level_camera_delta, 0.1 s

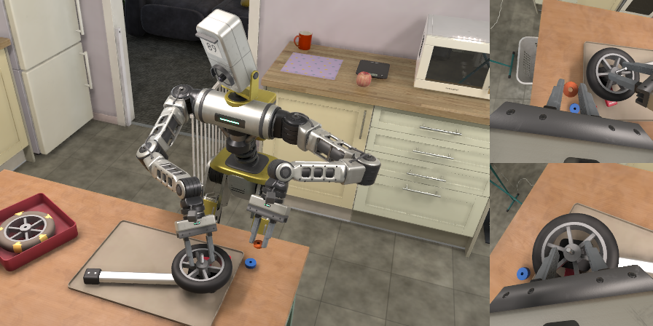R -87 1014 986, 21 79 -58, -94 0 -34, 49. L 73 949 999, -27 81 -53, -89 0 45, 28. Base. Camera 1118, 2 56 83, 100 -4 0

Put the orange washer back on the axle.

R501459501500500500500 L490501500500502500490 B500500500
